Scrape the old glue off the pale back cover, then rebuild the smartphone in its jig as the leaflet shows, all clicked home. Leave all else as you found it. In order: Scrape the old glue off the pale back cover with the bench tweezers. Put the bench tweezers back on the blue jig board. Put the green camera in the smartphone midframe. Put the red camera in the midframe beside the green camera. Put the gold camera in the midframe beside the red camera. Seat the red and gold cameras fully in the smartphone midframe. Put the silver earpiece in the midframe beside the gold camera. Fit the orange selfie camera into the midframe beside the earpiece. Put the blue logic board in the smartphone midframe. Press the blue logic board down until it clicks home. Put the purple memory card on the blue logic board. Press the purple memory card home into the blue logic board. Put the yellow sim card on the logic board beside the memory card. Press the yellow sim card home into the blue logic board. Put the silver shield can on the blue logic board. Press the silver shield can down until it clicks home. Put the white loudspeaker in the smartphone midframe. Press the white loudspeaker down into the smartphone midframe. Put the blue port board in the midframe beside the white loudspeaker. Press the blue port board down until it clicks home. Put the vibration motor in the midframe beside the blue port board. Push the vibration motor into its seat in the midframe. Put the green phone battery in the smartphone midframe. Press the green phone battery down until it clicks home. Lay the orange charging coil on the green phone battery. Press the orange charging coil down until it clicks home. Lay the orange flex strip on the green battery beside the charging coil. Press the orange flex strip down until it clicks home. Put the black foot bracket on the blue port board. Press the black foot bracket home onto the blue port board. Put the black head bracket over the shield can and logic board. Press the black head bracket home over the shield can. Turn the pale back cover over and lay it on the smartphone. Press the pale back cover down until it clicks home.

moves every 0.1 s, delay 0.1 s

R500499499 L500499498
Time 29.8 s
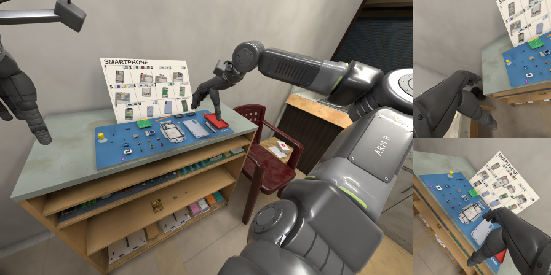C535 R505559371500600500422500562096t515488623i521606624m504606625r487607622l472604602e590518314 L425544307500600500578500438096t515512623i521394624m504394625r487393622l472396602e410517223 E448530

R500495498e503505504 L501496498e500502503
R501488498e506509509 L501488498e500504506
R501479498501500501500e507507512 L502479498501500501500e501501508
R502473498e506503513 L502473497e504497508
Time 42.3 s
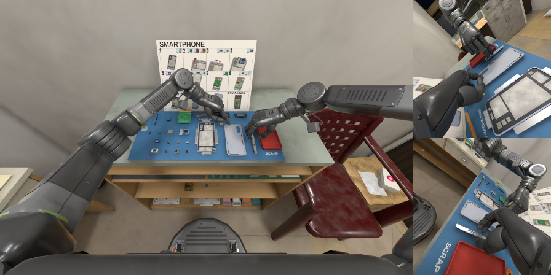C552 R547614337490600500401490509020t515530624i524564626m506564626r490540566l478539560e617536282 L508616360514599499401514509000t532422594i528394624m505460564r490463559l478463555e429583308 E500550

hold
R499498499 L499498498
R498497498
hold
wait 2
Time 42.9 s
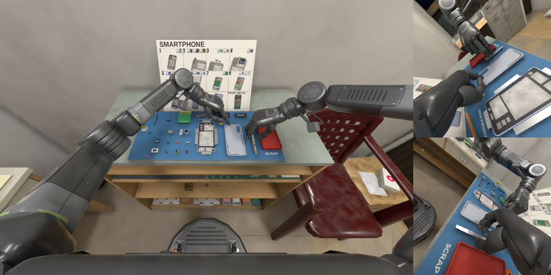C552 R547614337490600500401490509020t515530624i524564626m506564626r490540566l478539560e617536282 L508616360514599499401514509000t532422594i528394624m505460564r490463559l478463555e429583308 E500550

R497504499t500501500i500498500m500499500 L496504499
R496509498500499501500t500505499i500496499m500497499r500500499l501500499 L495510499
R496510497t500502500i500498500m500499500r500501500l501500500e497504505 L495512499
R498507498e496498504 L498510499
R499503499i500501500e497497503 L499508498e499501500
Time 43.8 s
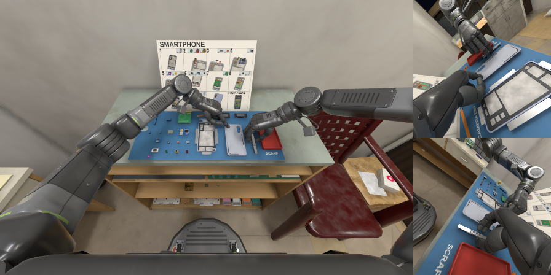C552 R546618337489599500401490508016t515531624i524562625m507563625r490541566l479539560e616536284 L507621360516599499402516509000t532422594i528392623m505460564r490463559l478463555e428585307 E500550

Rt500503500i500498500m500497500
Rt500505500i500495500m500495500 Li500499497
Rm500494500 Li500500497
Rt500504500i500495500m500494500 L499502498
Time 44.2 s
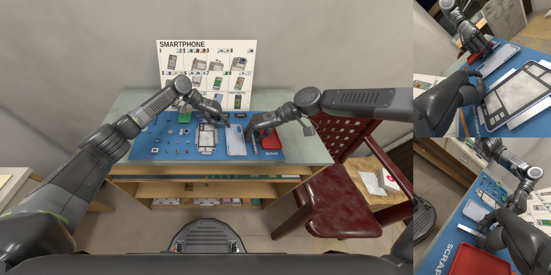C552 R546618337489599500401490508012t515534624i524561625m507560626r490541566l479539560e616536284 L507622360515599498402516509000t532422594i529388620m505460564r490463559l478463555e428585307 E500550

Rt500504500i500495500m500494500 Li500501499
Rt500499500i500495500m500499500 Li500502500
Rt500505498i499498499m500498498r500500499 Li500503501
Rt501512496i499497498m499495497r500500497l500500498 Li500503502
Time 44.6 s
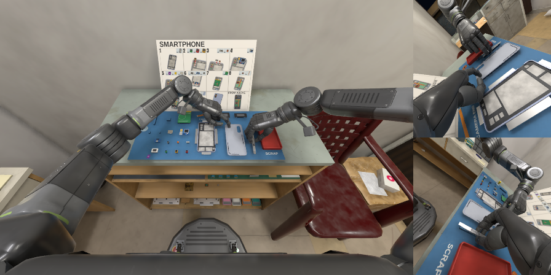C552 R546618337489599500401489508006t515535625i524556626m507555626r490541566l479539560e616536284 L507622360515599499401515509000t532422594i529387617m505460564r490463559l478463555e428585307 E500550

Rt502519493i498495497m499492496
Ri499493497r500500497l501500497 Li501504503
R499498499i498492497m499492496r500500497
R499495499l501501498 Li501504503
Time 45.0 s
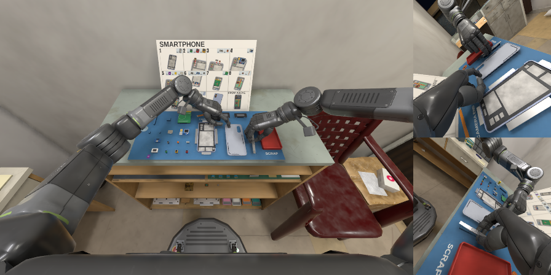C552 R546618337489599500401490508003t515538624i523556625m506555625r490541563l479539557e616536284 L507622360515599499401515509000t532422594i529388618m505460564r490463559l478463555e428585307 E500550

R499492499r500500497l500500498 Li500504503
R499490499r500500497l500500498 Li500505503
R499490499
Ri499491497r500501497l500501498 Li500505503
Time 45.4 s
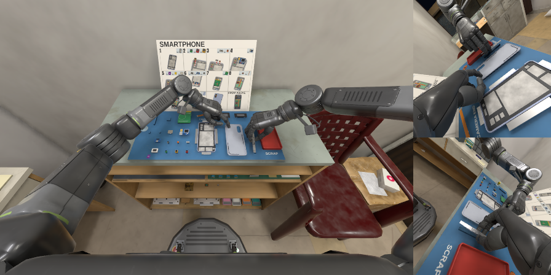C552 R546616336489599500401490508003t515538624i523556625m505555625r490540560l479540555e616535283 L507622360515599499402515508000t532422594i529388620m505460564r490463559l478463555e428585307 E500550

Li500505503
Li500506503
Rt501515495r500501498l500501498
hold
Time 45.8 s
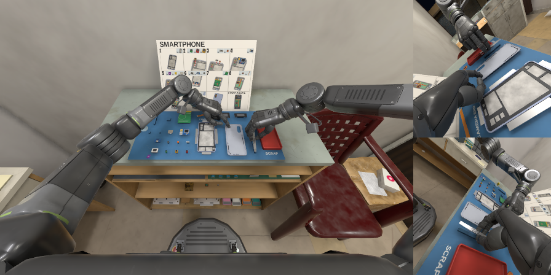C552 R546614336489599500401490508003t515538624i524556625m505555625r490541558l479541553e617534283 L507621360516599499402516508000t532422594i529389622m505460564r490463559l478463555e428585307 E500550

hold
R499493499t501516494r499501499
R498488499499500500500
R493488495494500500500 Li499505501
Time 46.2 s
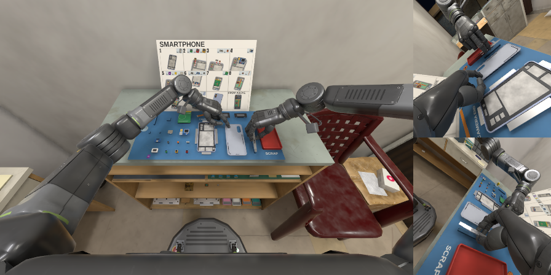C552 R546614336489599500401490508003t515537624i524556625m505555625r490542556l478541551e617534283 L507621360516599499402516508000t532422594i529389622m505460564r490463559l478463555e428585307 E500550

R486492489488499500500
R479494483480498500500
R474493479475498500500
R472492476472498500500
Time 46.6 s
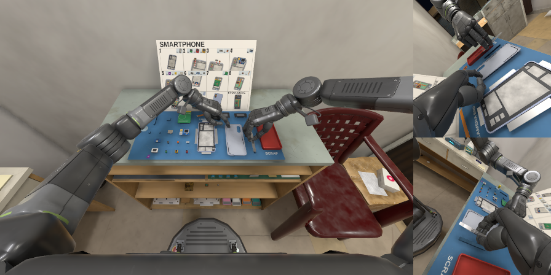C552 R541610333489598485401491509003t514538624i524556625m505555625r490542556l478541551e613532286 L507621360515599499402516509000t532422594i529390621m505460564r490463559l478463555e428585307 E500550

R473493476473499500500e476500522
R481494483481499500500 Li500506502
hold
R498499497
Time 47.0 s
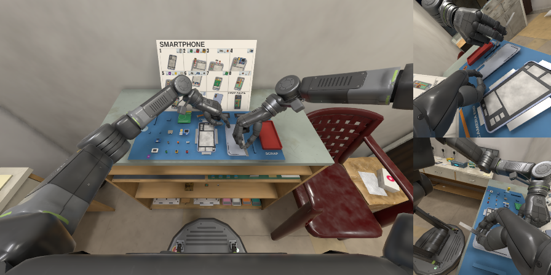C552 R532608323490587452401494509003t514538624i524556625m505555625r490542556l478541551e605532294 L508622360515599499402516509000t532422594i529389621m505460564r490463559l478463555e428585307 E500550

hold
hold
Li499506502
hold
R499493499 Li499507503
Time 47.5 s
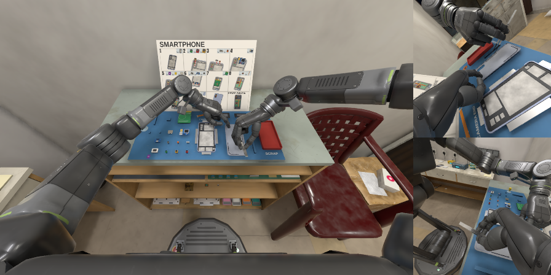C552 R531607322490587451401494509003t514538624i524556625m505555625r490542556l478541551e604532295 L508622360515599499402516509000t532422594i529390621m505460564r490463559l478463555e428585307 E500550

R499483499
R502473499e508494491
R508468499e511494488
R518468500e514494485
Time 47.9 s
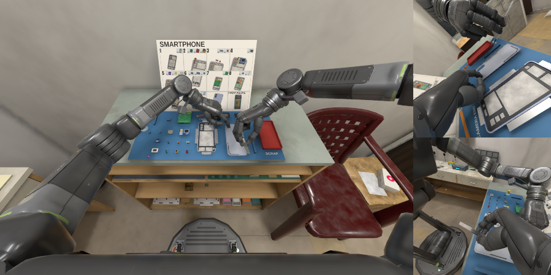C552 R532600322490587451401494509003t514538624i524556625m505555625r490542556l478541551e605530293 L508621360516599499402516509000t532422594i529390621m505460564r490463559l478463555e428585307 E500550

R528470500e515491482
R532475500e515493482
R529480499e513496484 Li500507502
R518486499
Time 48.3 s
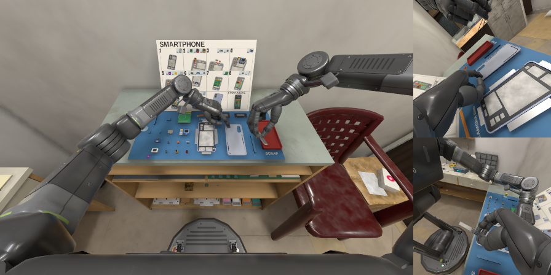C552 R543590322490587452401493510003t514538624i524556625m505555625r490542556l478541551e611528286 L507621360516599499402516509000t532422594i529390621m505460564r490463559l478463555e428585307 E500550

R508493499
hold
hold
hold
Ri498491496m500493497r500501500
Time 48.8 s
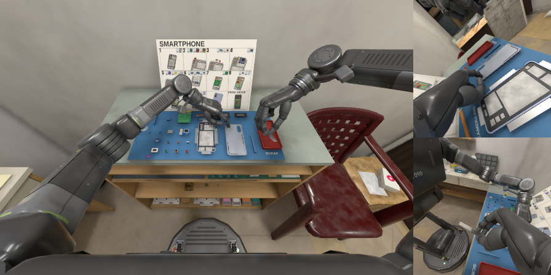C552 R546587322490587451401494509003t514538624i524556625m505555625r490542556l478541551e613527283 L508621360516599498402516509000t532422594i529390621m505460564r490463559l478463555e428585307 E500550

R500499499
R503498500500501500500
R507497500499503500500
R512496500499505500500
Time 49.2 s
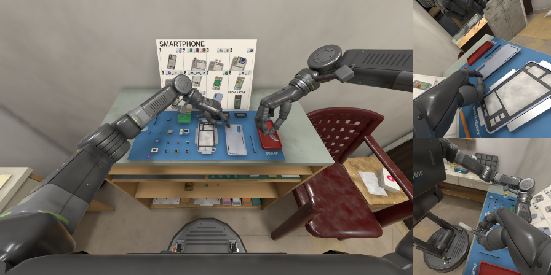C552 R547587322490587451401494510003t514538624i523555625m506555625r490543556l478541551e614527283 L508621360516599499402516509000t532422594i529390621m505460564r490463559l478463555e428585307 E500550

R516495499499506500500e509497487
R520494499499507500500e510495484
R523492498499508499500e511496482
R526492498499509499500e513499480
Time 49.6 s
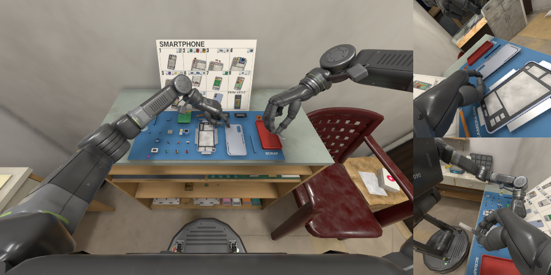C552 R553586322486586451402494517003t514538624i523555625m506555625r490543556l478541551e617526279 L507621360516599499402516509000t532422594i529390621m505460564r490463559l478463555e428585307 E500550

R528492497499510500500e514499477
R530492495498511500500e514499475
R530493493498512500500e514501474
R529493492498512500500e514503473
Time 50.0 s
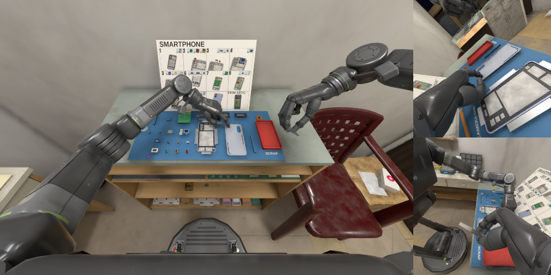C552 R564583321479585452405494531003t514538624i523555625m506555625r490543556l478541551e622526270 L507621360516599499402516509000t532422594i529390621m505460564r490463559l478463555e428585307 E500550

R528494492498511501500e513504473
R528495490498511501500e513506471
R526496489498511500500e512507471 Li499506503
R524497489498511500500e511509472
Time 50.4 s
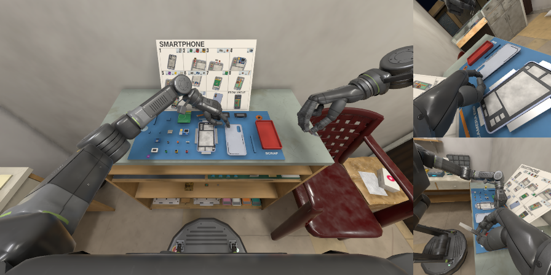C552 R575581318470583454411494546003t514538624i523555625m506555625r490543556l478541551e628528259 L507621360516599499402516509000t532422594i529390621m505460564r490463559l478463555e428585307 E500550

R521498489498510500500e510512474
R518500489498510501500e509513475
R515500489498509501500e508515477 Li499507502
R513501490499508501500t503516494e507517480
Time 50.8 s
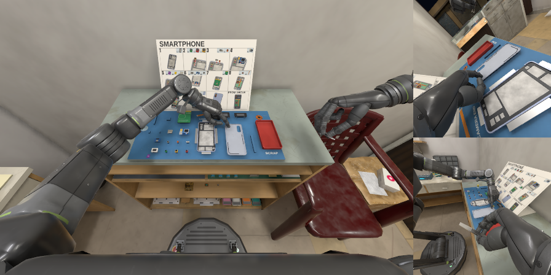C552 R584580314463582457419494559003t514538624i523555625m506555625r490543556l478541551e632532248 L507621360516599499402516509000t532422594i528390622m505460564r490463559l478463555e428585307 E500550

R511502491499506500500
R508502492499505500500 Li500505501
R506502494499504500500e504519488
R504501495499503501500e502511492
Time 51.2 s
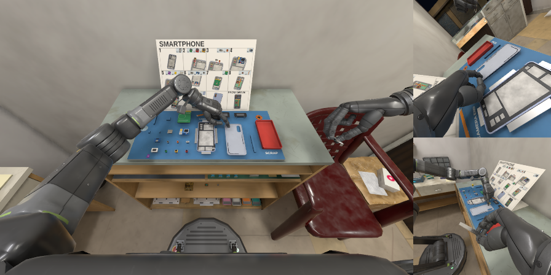C552 R589581311458581459426494567003t514538624i523555625m506555625r490543556l478541551e635540240 L507621360516599499402516509000t532422594i528390622m505460564r490463559l478463555e427585307 E500550

R503501496499503500500e501504492 Li500506502
R502502495499502500500e501504492
R502502495499502500500e500498494
R503504493499503501500e498482492
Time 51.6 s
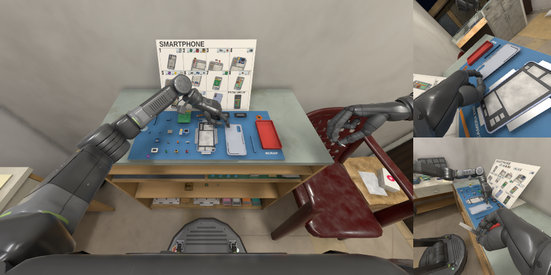C552 R590582310455580460429495570003t514538624i523555625m506555625r490543556l478541551e635544237 L507621360515599499402516509000t532422594i529390621m505460564r490463559l478463555e427585307 E500550

R503506492499505501500
R503505492499505501500e498485489
R501506494499504501500e500502490
R499507494499504501500e501507491
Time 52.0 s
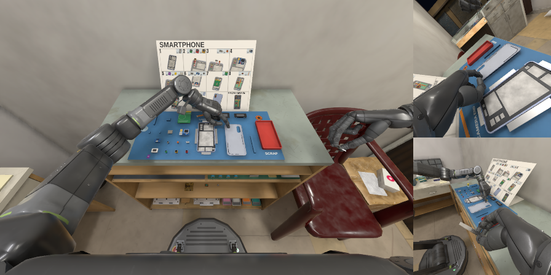C552 R592585307452579462433495574003t514538624i523555625m506555625r490543556l478541551e634537234 L507622360515599499402516509000t532422594i529390621m505460564r490463559l478463555e428585307 E500550

R498507494499503501500e499494494
R497506495499502501500e496480500 Li500506503
R496507496498500501500e495476507
R493508497498498502500e496483511
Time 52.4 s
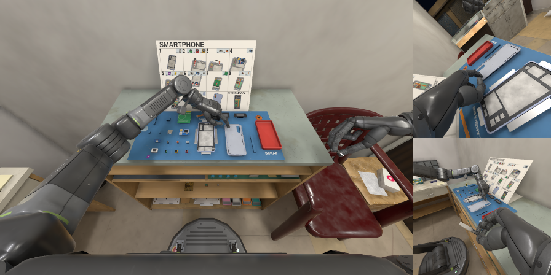C552 R591588305449578463436495577003t514538624i523555625m506555625r490543556l478541551e634535231 L507621360515599499402515509000t532422594i529390621m505460564r490463559l478463555e427585307 E500550

R490509498498495502500e502509510 Li501505502
R486511499498492502500e508540506
R483510501498491503500e509559507 Li501505501
R481507504498491502500
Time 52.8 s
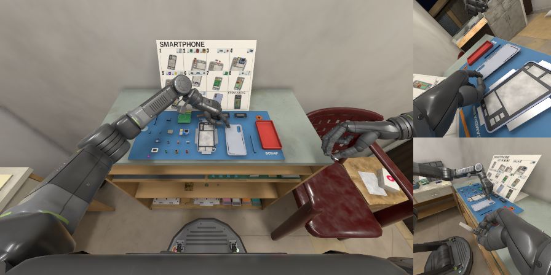C552 R588592304450575457431495573003t514538624i523555625m506555625r490543556l478541551e635538234 L507621360516599499402516508000t532422594i529389622m505460564r490463559l478463555e428585307 E500550

R480505505498490501500
R479502505498490501500e498537521 Li500506502
R479501505498490501500e496531523
R479500505498489501500e494525526
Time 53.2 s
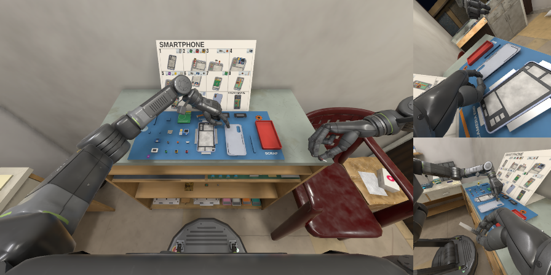C552 R581594305454572449423495563003t514538624i523555625m506555625r490543556l478541551e635557241 L507621360516599499402516508000t532422594i529390621m505460564r490463559l478463555e427585307 E500550

R478500505498489501500e493521527
R477499506498489501500e492516528 Li499507502
R477497506498488501500e491513529
R477496506498488501500e489511531
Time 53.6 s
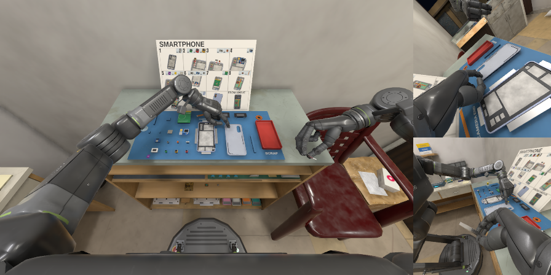C552 R573594307461570441414496551003t514538624i523555625m506555625r490543556l478541551e633565251 L507621360516599499402516508000t532422594i529390621m505460564r490463559l478463555e427585307 E500550

R478495505498488501500e489508529
R479494505498488501500e488505529
R481493505498489501500e488502528
R482493505498489500500e488500527
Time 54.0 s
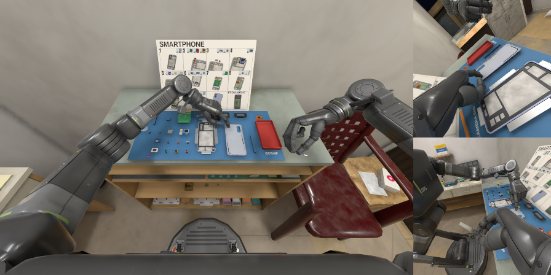C552 R565593309471568433407496536003t514538624i523555625m506555625r490543556l478541551e628569263 L507621360516599499402516509000t532422594i529390621m505460564r490463559l478463555e428585307 E500550

R484493504499489500500e488498525 Li499507503
R485493503499490500500e488497523
R487493503499491500500e489496520
R489494502499492500500e490496518
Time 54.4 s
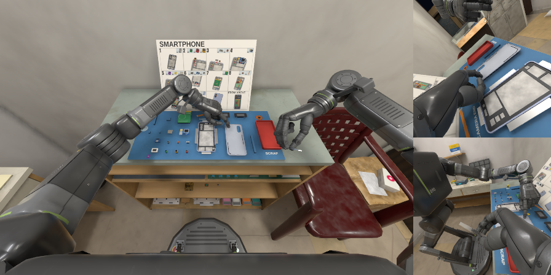C552 R559590311481566428403496522003t514538624i523555625m506555625r490543556l478541551e624569273 L507621360516599499402516509000t532422594i529390621m505460564r490463559l478463555e428585307 E500550

R491493502499493500500e491496516
R492494502499494500500e492497513
R494496501499496500500e494498510
R495497500499497500500e496498506
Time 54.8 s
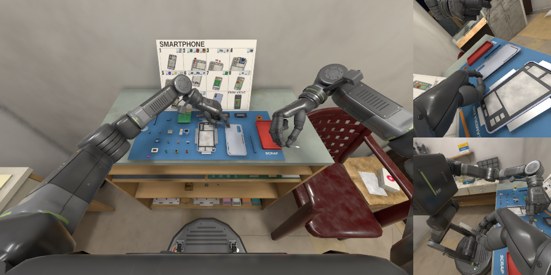C552 R556588312488565425401496512003t514538624i523555625m506555625r490543556l478541551e620567279 L507621360516599498402516509000t532422594i529390621m505460564r490463559l478463555e428585307 E500550

hold
hold
hold
R487504500
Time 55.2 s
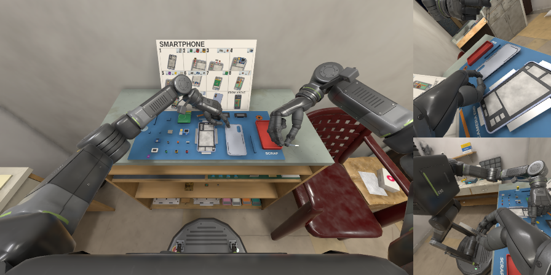C552 R555587312490564424401496509003t514538624i523555625m506555625r490543556l478541551e619566281 L507621360516599499402516509000t532422594i529390622m505460564r490463559l478463555e428585307 E500550

R474509500501500500500
R462514500 Li500506502
R457516500
R455518500
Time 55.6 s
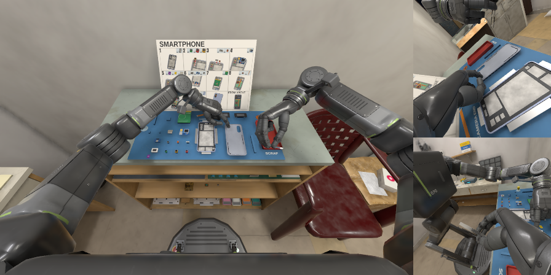C552 R545592312491565424400496509003t514538624i523555625m506555625r490543556l478541551e616569284 L507621360516599499402516509000t532422594i529390622m505460564r490463559l478463555e428585307 E500550

R455518500e481510517
R457517500501501500500e480508517
R459516500
R470515500 Li499507502
